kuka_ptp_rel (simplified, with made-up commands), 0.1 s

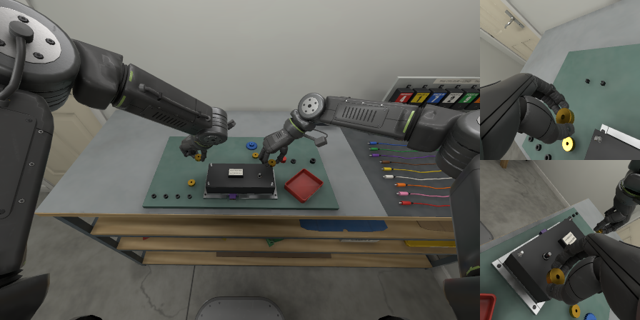R joints 94 38 -108 86 130 -58 -70, 514 -104 114, 0 -1 -100, -21 98 -1, 19, tips 12 23 104, 20 54 105, 5 55 105, -9 36 47, -18 35 43. L joints 118 11 -140 99 86 -71 137, 540 137 114, 0 1 -100, -56 -83 0, 19, tips 12 -23 105, 20 -54 105, 6 -55 105, -8 -36 47, -18 -35 42. Torso joints 745. Base. Head 0 49. Camera 133 -1 562, 66 0 -75, 0 -100 0

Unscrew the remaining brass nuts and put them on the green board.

R: PTP_REL {A1 0.89, A2 -0.49, A3 -1.62, A4 -0.93, A5 -0.90, A6 3.89, A7 5.98}
R: GRIP(3.7)
L: PTP_REL {A1 -0.67, A2 3.46, A3 0.62, A4 1.99, A5 -5.22, A6 1.21, A7 -3.70}
L: GRIP(3.9)
